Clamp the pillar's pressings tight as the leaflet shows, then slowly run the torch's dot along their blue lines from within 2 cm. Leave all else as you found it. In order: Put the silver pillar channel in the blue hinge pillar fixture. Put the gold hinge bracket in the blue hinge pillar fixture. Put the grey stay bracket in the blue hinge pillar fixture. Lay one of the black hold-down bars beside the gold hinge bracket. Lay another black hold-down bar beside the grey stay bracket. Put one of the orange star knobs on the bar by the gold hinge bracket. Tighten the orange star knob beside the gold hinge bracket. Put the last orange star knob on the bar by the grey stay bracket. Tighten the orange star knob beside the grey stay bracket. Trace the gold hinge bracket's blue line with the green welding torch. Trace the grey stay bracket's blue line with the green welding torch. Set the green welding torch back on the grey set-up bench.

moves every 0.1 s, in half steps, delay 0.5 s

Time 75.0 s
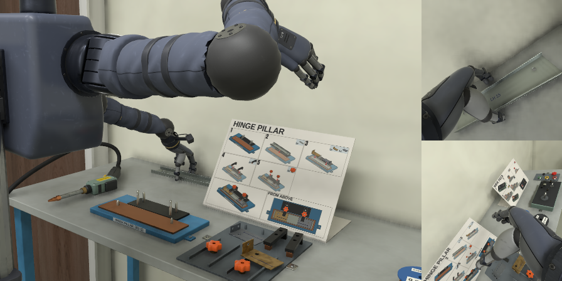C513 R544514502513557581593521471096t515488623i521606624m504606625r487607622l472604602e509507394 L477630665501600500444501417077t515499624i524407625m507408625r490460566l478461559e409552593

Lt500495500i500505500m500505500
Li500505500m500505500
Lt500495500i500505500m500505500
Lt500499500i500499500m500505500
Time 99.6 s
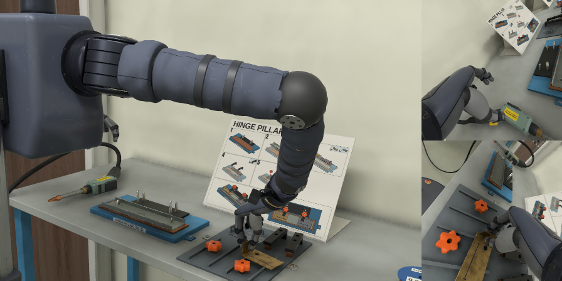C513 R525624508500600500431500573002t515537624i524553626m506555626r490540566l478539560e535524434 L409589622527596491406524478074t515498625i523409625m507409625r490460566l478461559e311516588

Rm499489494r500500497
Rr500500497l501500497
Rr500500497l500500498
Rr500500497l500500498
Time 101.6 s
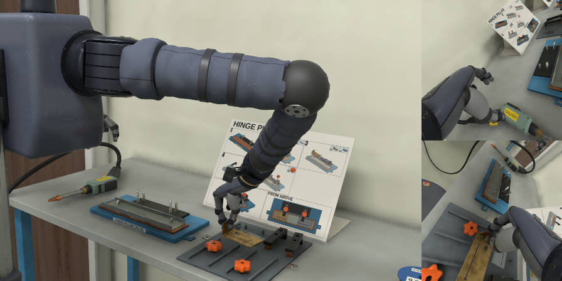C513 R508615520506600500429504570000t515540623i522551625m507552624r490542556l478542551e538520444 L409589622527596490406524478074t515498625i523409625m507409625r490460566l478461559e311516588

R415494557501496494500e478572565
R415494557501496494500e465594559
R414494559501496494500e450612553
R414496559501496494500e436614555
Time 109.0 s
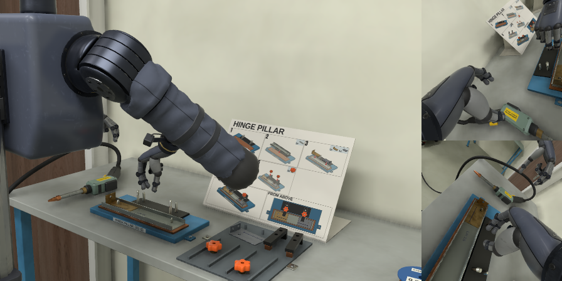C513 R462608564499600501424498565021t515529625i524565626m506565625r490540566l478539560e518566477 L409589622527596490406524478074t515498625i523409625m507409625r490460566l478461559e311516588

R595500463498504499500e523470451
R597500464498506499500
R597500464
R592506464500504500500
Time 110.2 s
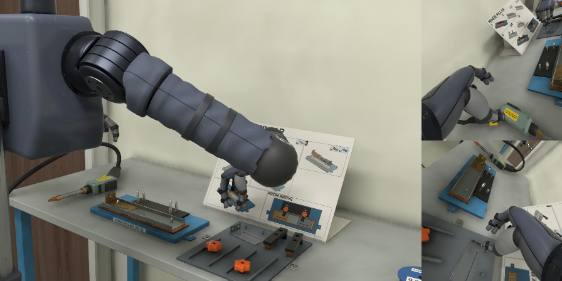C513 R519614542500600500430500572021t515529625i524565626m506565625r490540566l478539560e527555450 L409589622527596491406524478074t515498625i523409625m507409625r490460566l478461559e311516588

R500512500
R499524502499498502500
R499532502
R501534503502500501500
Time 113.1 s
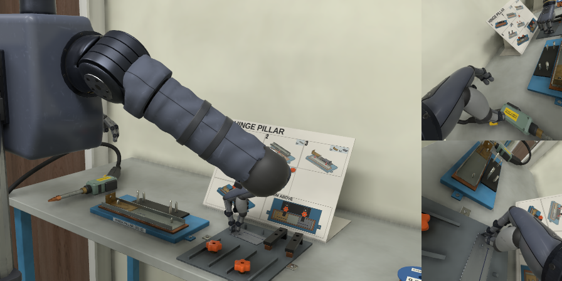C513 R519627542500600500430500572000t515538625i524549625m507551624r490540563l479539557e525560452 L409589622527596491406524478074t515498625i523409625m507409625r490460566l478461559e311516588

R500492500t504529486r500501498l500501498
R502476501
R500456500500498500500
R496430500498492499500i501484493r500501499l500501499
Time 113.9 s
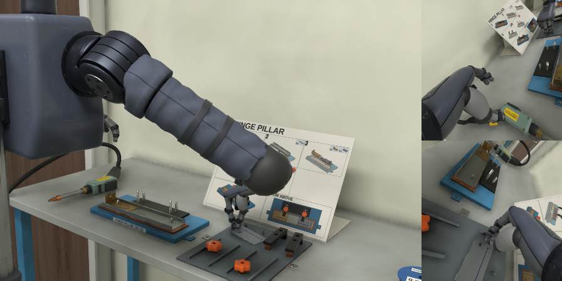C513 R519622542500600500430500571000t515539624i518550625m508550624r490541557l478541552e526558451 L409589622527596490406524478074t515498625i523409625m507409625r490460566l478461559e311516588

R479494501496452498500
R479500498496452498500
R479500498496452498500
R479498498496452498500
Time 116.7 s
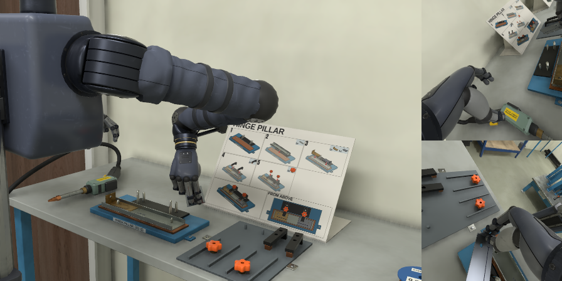C513 R490608540511598515505515401000t514540624i527550625m507553625r489542556l478541551e525533499 L409589623527596490406524478074t515498625i523409625m507409625r490460566l478461559e311516588

R481500497504454500500m498486493
R481498497504452500500
R481502497504452500500
R481516497503458499500i494487495m501490494
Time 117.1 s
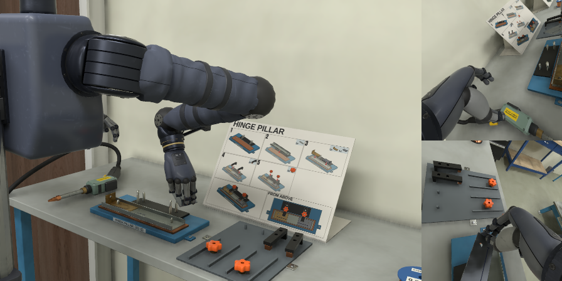C513 R485608539506598521540517410000t516540624i526551626m507552625r489542556l478541551e524532502 L409589622527596490406524478074t515498625i523409625m507409625r490460566l478461559e311516588

R486528497503464499500
R492536498502478501500
R498534499i495486494m501490495
R501522498
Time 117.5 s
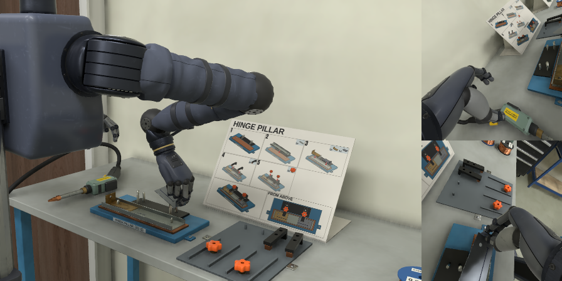C513 R481608539498597525569519431000t515540624i526551626m503551625r489542556l478541551e523530504 L409589622527596490406524478074t515498625i523409625m507409625r490460566l478461559e311516588

hold
Ri497483492
hold
hold
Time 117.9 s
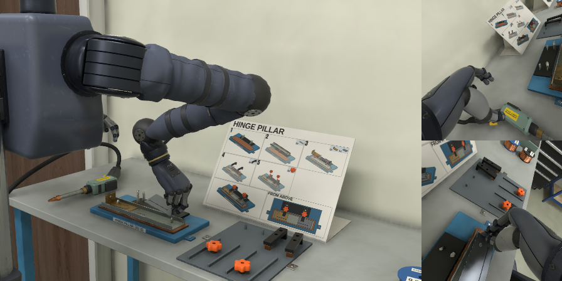C513 R479615539493597525580520444000t514540624i524551626m504551625r489542556l478541551e522532505 L409589622527596490406524478074t515498625i523409625m507409625r490460566l478461559e311516588

R499500502496502495500
R498502504489504490500
R496504503486504488500
R496502503488504489500t504528486i499482492
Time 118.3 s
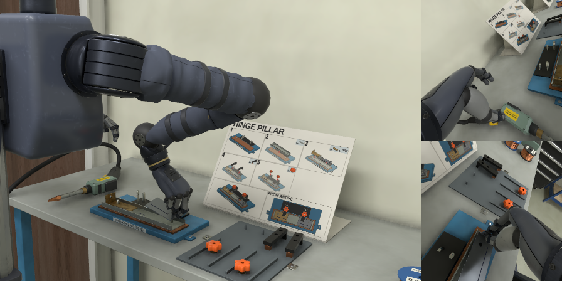C513 R479616539493597525580520444000t514540624i520552626m504551625r489542556l478541551e521533504 L409589622527596491406524478074t515498625i523409625m507409625r490460566l478461559e311516588

hold
R500500500
R501504498500500500500i497484493m501489494
R500508500
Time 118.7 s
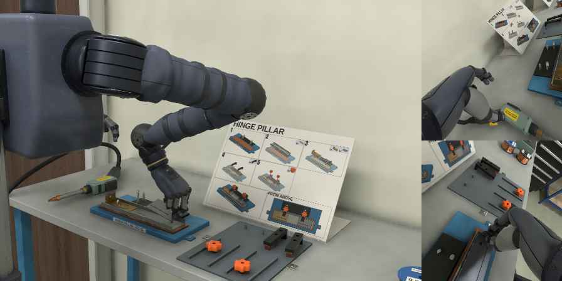C513 R479616539500598519580512441000t515540624i520552626m504551625r489542556l478541551e518534509 L409589622527596491406524478074t515498625i523409625m507409625r490460566l478461559e311516588

R498508499i497486494m500488493
R498506499t503528486i496489495m497485491
R498506499i495491496m495484490
R499506497
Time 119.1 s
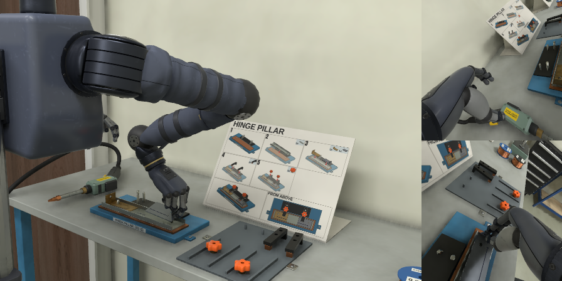C513 R479617539503599516580508440000t514540624i523551626m505552625r489542556l478541551e516535510 L409589622527596491406524478074t515498625i523409625m507409625r490460566l478461559e311516588

R499506497t504527486i496488495m497485491
R499504497
R499504497
R500506500t504527487m498486493
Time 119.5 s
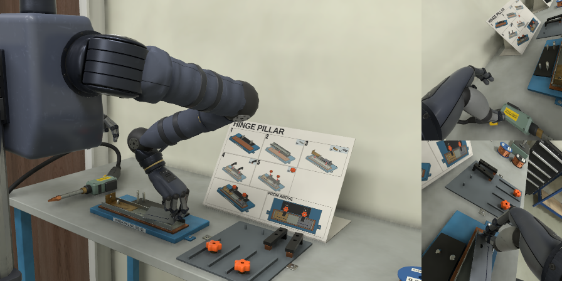C513 R478619539503599516580508440000t514540624i525550626m508553625r489542556l478541551e516536510 L409589623527596490406524478074t515498625i523409625m507409625r490460566l478461559e311516588

R500506500497500501500
R500504500492498503500
R501504503488498505500
R502504505486498506500
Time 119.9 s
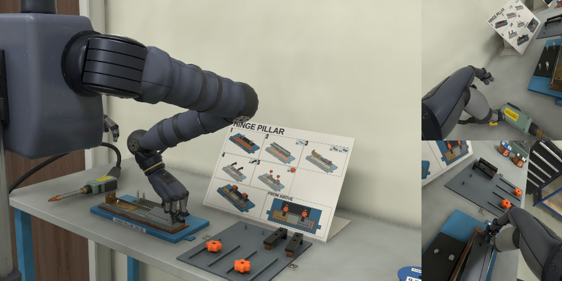C513 R478620538502599516580508440000t515540624i525551626m507552625r489542556l478541551e515537510 L409589623527596490406524478074t515498625i523409625m507409625r490460566l478461559e311516588

R503504508482498504500
R502506510481500502500
R500508509484500496500
R502500501504500500500
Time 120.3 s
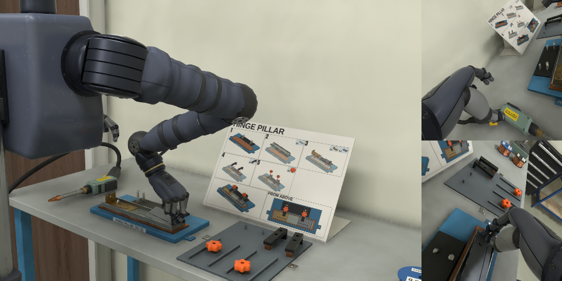C513 R478621538501599511580506440000t515540624i526551626m506552625r489542556l478541551e515537511 L409589622527596491406524478074t515498625i523409625m507409625r490460566l478461559e311516588

Rt505526488i494485494m498485491
hold
hold
Rm496484490
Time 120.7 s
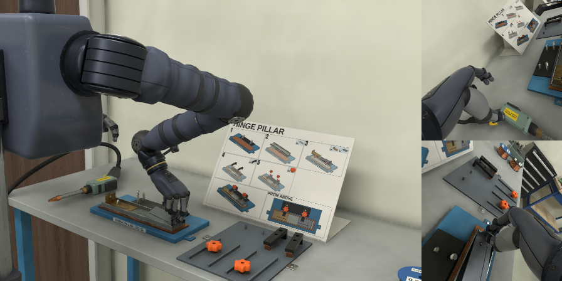C513 R478621539500600498580499440000t514541623i526552626m506553626r489542556l478541551e512537513 L409589622527596491406524478074t515498625i523409625m507409625r490460566l478461559e311516588

hold
R501500503
R500492500t506527487m499486491
R500484500
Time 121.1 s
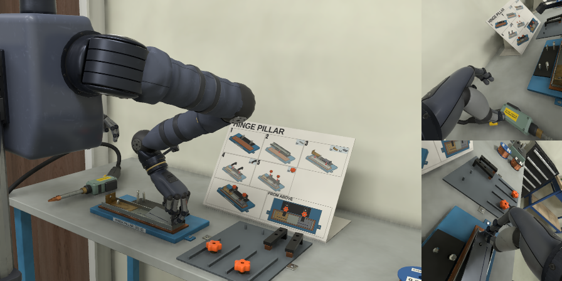C513 R478621538499600503580503440000t515540624i525551626m509552626r489542556l478541551e514537512 L409589622527596491406524478074t515498625i523409625m507409625r490460566l478461559e311516588

R500480500m500488493
R500478500m501490494
R500478500
R500478500
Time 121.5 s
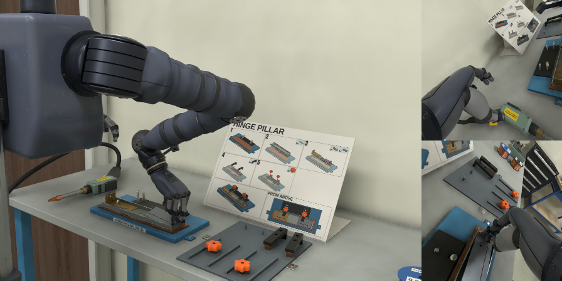C513 R478620539499600503580503440000t514540624i525551626m505551625r489542556l478541551e514536512 L409589622527596491406524478074t515498625i523409625m507409625r490460566l478461559e311516588

R500480500m498486492
R500484500
hold
hold
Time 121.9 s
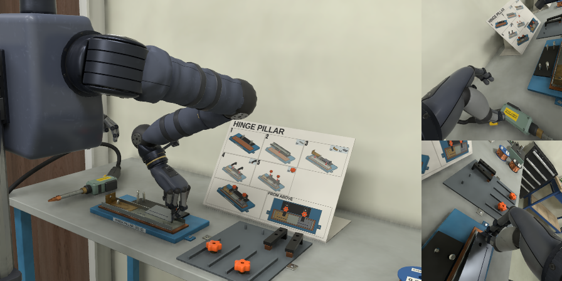C513 R478616539499600503580502440000t515540624i524551626m507552625r489542556l478541551e515534512 L409589622527596490406524478074t515498625i523409625m507409625r490460566l478461559e311516588

Rm499487493
hold
hold
R501504498504502502500m496485491
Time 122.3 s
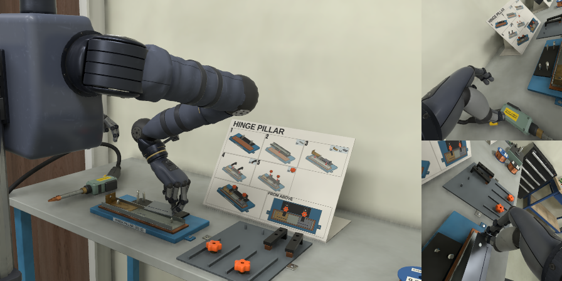C513 R478613539499600503580503440000t515540624i524550626m506552625r489542556l478541551e516532512 L409589622527596491406524478074t515498625i523409625m507409625r490460566l478461559e311516588

R501508498504506505500
R502508496504506505500
R502508496507506504500m498486492
R501510498507506504500
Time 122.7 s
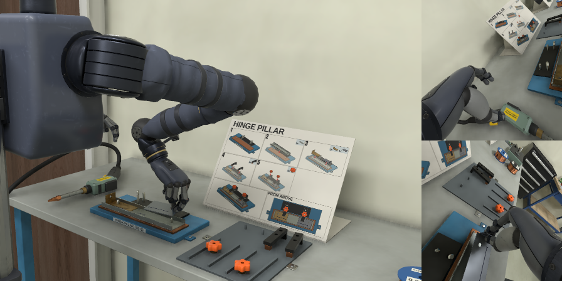C513 R478613539499600502580502440000t516540624i524550626m509552625r489542556l478541551e516532512 L409589622527596490406524478074t515498625i523409625m507409625r490460566l478461559e311516588

R501510498505506503500m499488493
R501508498505508503500m501491495
R501506498504506505500
R501504498
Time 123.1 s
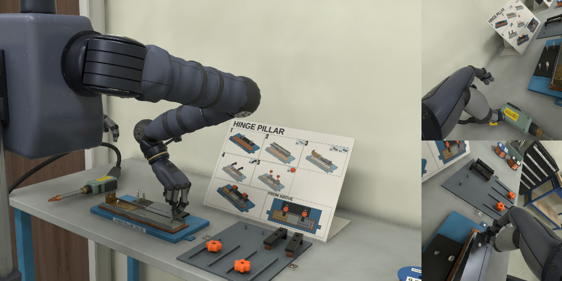C513 R479615539496600507577507437000t515540624i524550626m506551625r489542556l478541551e517533510 L409589622527596490406524478074t515498625i523409625m507409625r490460566l478461559e311516588

hold
R500504500m500489494
R500506500
R498508499
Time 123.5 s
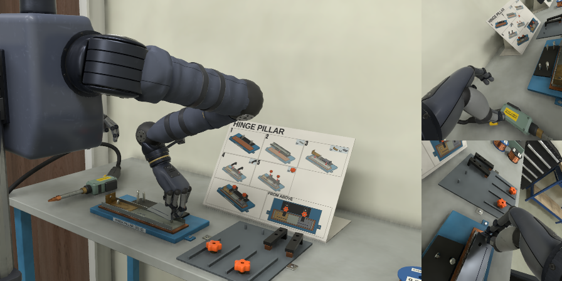C513 R479617539494599510574511434000t515539624i524550626m504551625r489542556l478541551e519535508 L409589623527596490406524478074t515498625i523409625m507409625r490460566l478461559e311516588

R499508497t506529486m502492495
R499506497
R499504497
R499504497m501490495
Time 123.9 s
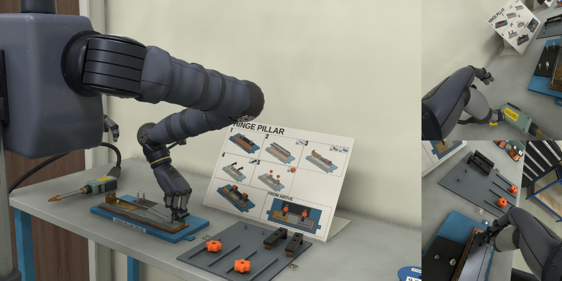C513 R479618539494599511574512434000t514539624i524550626m503551624r489542556l478541551e518535507 L409589622527596490406524478074t515498625i523409625m507409625r490460566l478461559e311516588

R499506497
R498506499
R500506500
R502504501497500501500
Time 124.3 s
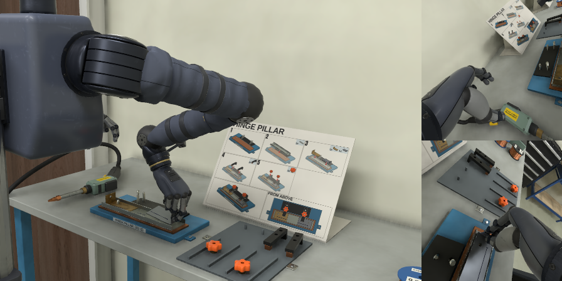C513 R479619538494599511574512434000t514540624i524550626m504551625r489542556l478541551e518536507 L409589622527596491406524478074t515498625i523409625m507409625r490460566l478461559e311516588

R501504503492500503500
R501504503488498505500
R502504505486498506500
R502502505482500504500
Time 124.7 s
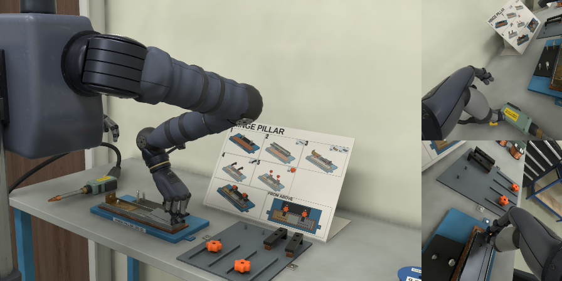C513 R478621538494599511574512434000t514540624i524550626m504551625r489542556l478541551e518537507 L409589622527596490406524478074t515498625i523409625m507409625r490460566l478461559e311516588

R500504504482500500500
R498504504485500494500i495486494m501489494
R498504504488500492500
R496502503489500490500i497484493
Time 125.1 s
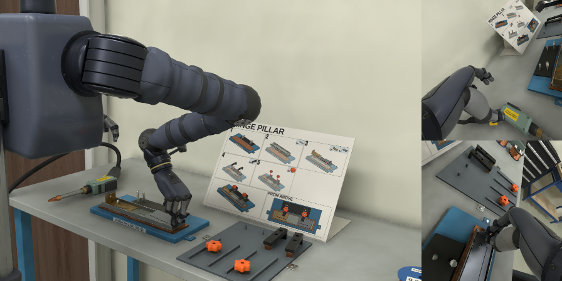C513 R479622538491600502574508433000t514540624i524550626m504552625r489542556l478541551e517538509 L409589622527596491406524478074t515498625i523409625m507409625r490460566l478461559e311516588

R496502503493500492500t504528486i500482491m498488493
R498502504i500484493
R501502503499500497500i497483492
Rm496487492
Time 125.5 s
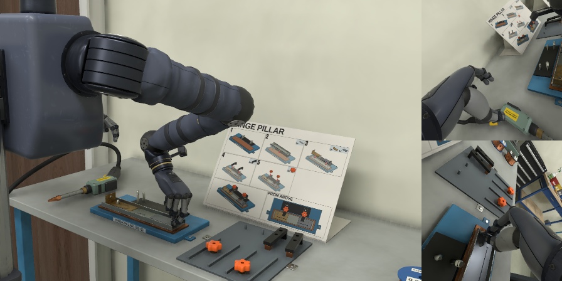C513 R479622539494599490574498433000t515540624i518551626m507551625r489542556l478541551e512539513 L409589622527596491406524478074t515498625i523409625m507409625r490460566l478461559e311516588

Rt504528487i493483492
Rt503519493i498488495m497491495
Rt501504499i501497499m499498499
Rt500499500i500501500m500501500
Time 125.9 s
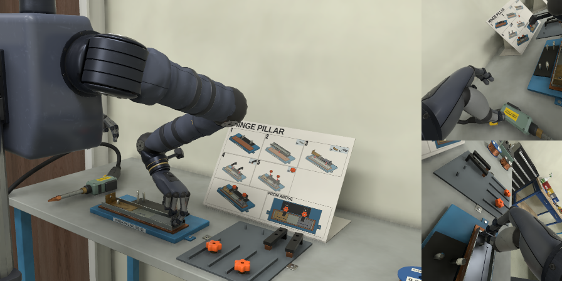C513 R478622539498599487574493433000t516540624i526550626m509552625r489542556l478541551e510540515 L409589622527596491406524478074t515498625i523409625m507409625r490460566l478461559e311516588

Rt500498500i500502500m501502500
Rt500496500i501506501m501503500
Rt500494500i500506500m501506500r500500501l500500501
Rt500484500i500515499m499513499r500500503
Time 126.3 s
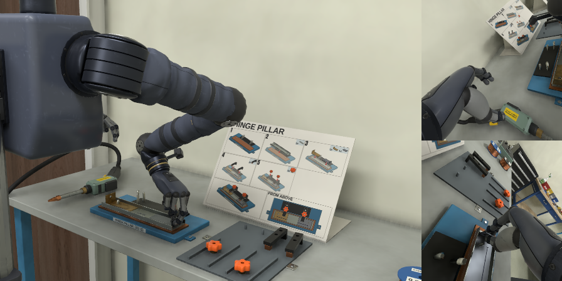C513 R478622539498599486574492433000t515539624i525551626m508552625r489542556l478541551e509540515 L409589622527596491406524478074t515498625i523409625m507409625r490460566l478461559e311516588

Rt500478500i500514500m499515500r500499503l501498505
Rt500477500i499512499m498511500r500498507l501499503
Rt501481500m498505501
Rt502486500r500500504l501498503
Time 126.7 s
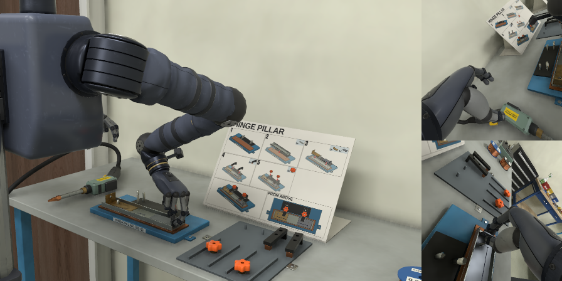C513 R478622539498599487574492433004t515538623i525556626m509556625r489542556l478541552e509540515 L409589622527596491406524478074t515498625i523409625m507409625r490460566l478461559e311516588

Rm499500500r500500502l501498503
Rt502495501r500500502
Rt502498502l500500502
Rt502500502
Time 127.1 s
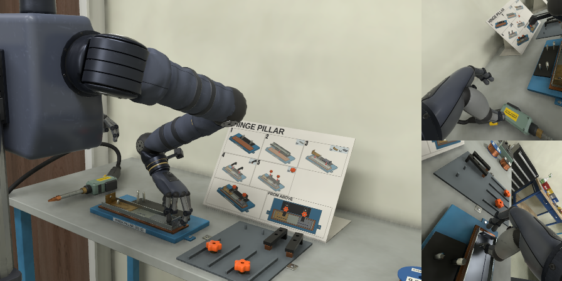C513 R478622539498599487574492433038t514518623i524570625m507571625r490540563l478540555e509540515 L409589622527596491406524478074t515498625i523409625m507409625r490460566l478461559e311516588

Rt502501501l500501501
Rt502502501
Rt502502501
Rt502503501
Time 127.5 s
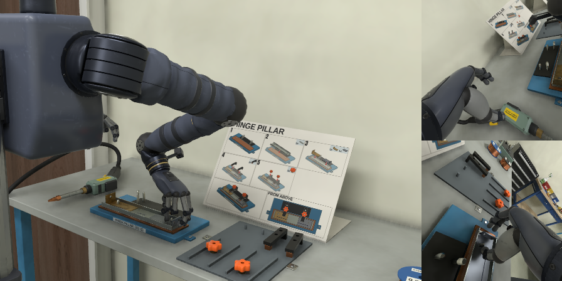C513 R478622539498599487574493433043t515513623i524571625m506571625r490540566l479538558e510540515 L409589622527596491406524478074t515498625i523409625m507409625r490460566l478461559e311516588

Rt502504501
Rt502504500
Rt502505500
Rt502505499
Rt502506499
Rt502506499
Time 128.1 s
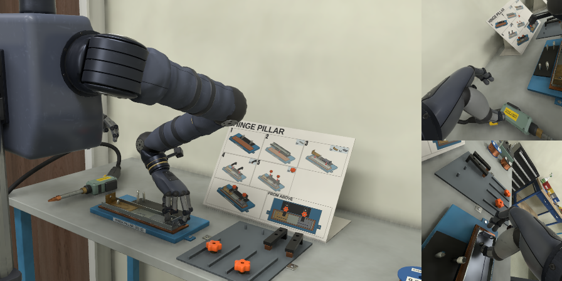C513 R478622539497599487574493433039t515517625i524571625m506571625r490540566l478539559e510539515 L409589622527596491406524478074t515498625i523409625m507409625r490460566l478461559e311516588

R504504497t502506500
R504496497
R504480497t501506500
R507464499500504500500
R515460497499518502500t501502499
R526466493499534502500t499500500e525470486
R533482492499544502500t499498500e528470481
R538494492500546504500e530486473
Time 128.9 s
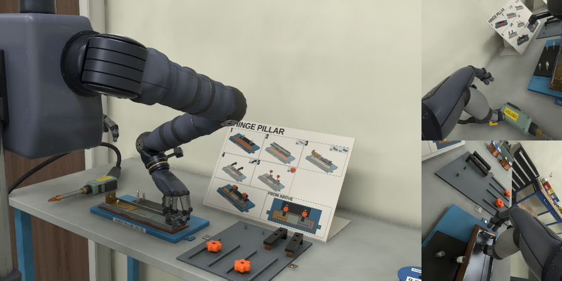C513 R478621539498599487574493433035t515522625i524571625m506571625r490540566l478539559e510539515 L409589622527596490406524478074t515498625i523409625m507409625r490460566l478461559e311516588

R539500491500546504500e529490470
R539498491500548504500e527482473
R539498491501548503500e526486471
R539498491501548503500
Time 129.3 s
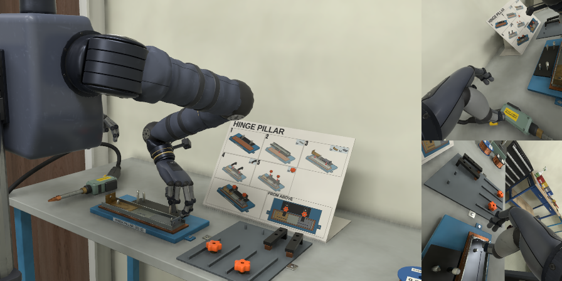C513 R482613538495599487561493421032t516524624i524571625m506571625r490540566l478539559e515533512 L409589622527596491406524478074t515498625i523409625m507409625r490460566l478461559e311516588

R539498491500548504500
R537500490500548504500
R537500490501548503500
R537498490501548503500
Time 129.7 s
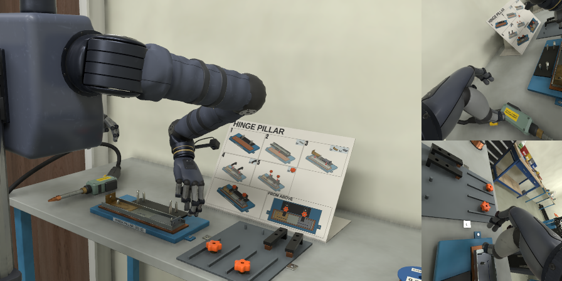C513 R490613536488599491530495405033t515523624i524571625m506571625r490540566l478539559e522530505 L409589622527596491406524478074t515498625i523409625m507409625r490460566l478461559e311516588

R537498490503548504500
R537498490504546502500
R537498490502546501500
R536500491501548503500
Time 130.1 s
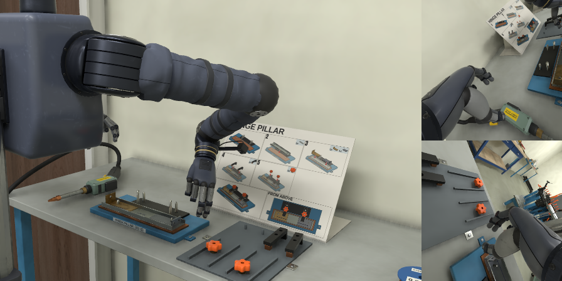C513 R498613535483598496494495400033t515523624i524571625m506571625r490540566l478539559e527531496 L409589622527596490406524478074t515498625i523409625m507409625r490460566l478461559e311516588

R536500491503548504500
R537498490504548502500
R535498489504548502500
R535498489504548502500
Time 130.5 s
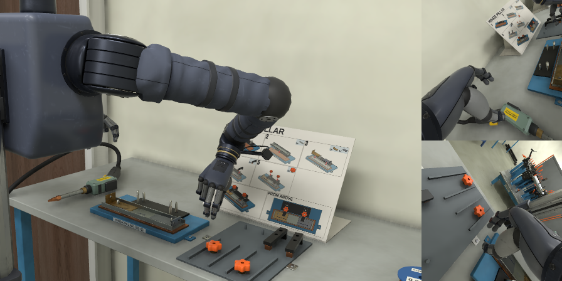C513 R506612533481598505459497409033t515523624i524571625m506571625r490540566l478539559e532531485 L409589622527596490406524478074t515498625i523409625m507409625r490460566l478461559e311516588

R534498490504546500500
R536498491504546500500
R534500490504548500500
R534498490504548500500
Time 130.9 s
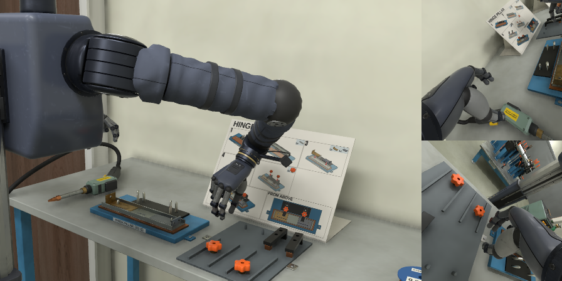C513 R514612531483598513429497430033t515523624i524571625m506571625r490540566l478539559e535532474 L409589623527596490406524478074t515498625i523409625m507409625r490460566l478461559e311516588

R534498490503548499500
R534498490503548499500
R534498490504548500500
R534498490504546500500
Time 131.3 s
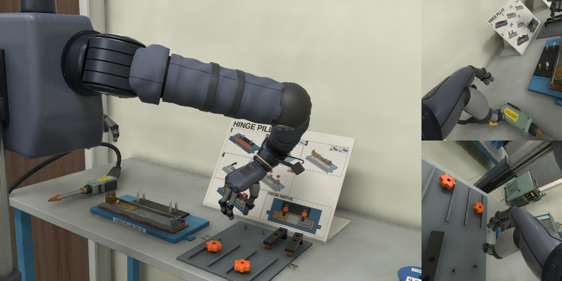C513 R522612530488597521409498459033t515523624i524571625m506571625r490540566l478539559e537531463 L409589622527596490406524478074t515498625i523409625m507409625r490460566l478461559e311516588

R534498490503546499500
R533498492503548499500
R533500492504548497500
R533500492504548497500
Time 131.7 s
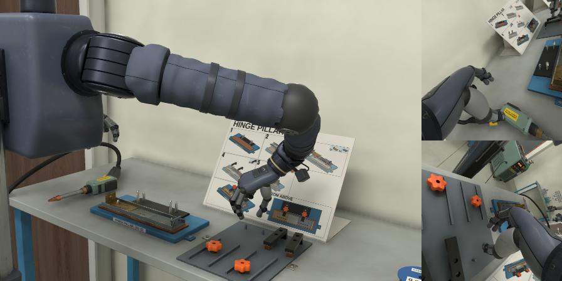C513 R530611528497597525400499495033t515523624i524571625m506571625r490540566l478539559e537531452 L409589622527596490406524478074t515498625i523409625m507409625r490460566l478461559e311516588

R531502491504544497500
R526510493503536499500
R515524497501522498500
R505528498
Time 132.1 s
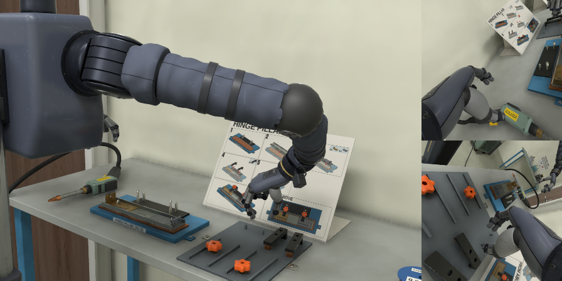C513 R538611526507596527405499530033t515523624i524571625m506571625r490540566l478539559e536529442 L409589622527596490406524478074t515498625i523409625m507409625r490460566l478461559e311516588

R502518501500502500500
hold
hold
hold
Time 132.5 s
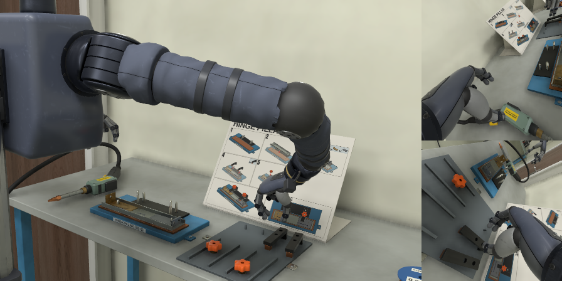C513 R544613525516595525418499557033t515523624i524571625m506571625r490540566l478539559e535529437 L409589622527596491406524478074t515498625i523409625m507409625r490460566l478461559e311516588

hold
R498518499
R496536498
R496542500
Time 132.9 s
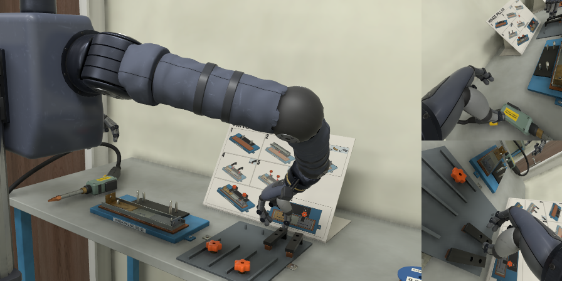C513 R545616525517595524419499559033t515523624i524571625m506571625r490540566l478539559e535530437 L409589623527596490406524478074t515498625i523409625m507409625r490460566l478461559e311516588

R500536500501500498500
R500520500
hold
R500500500
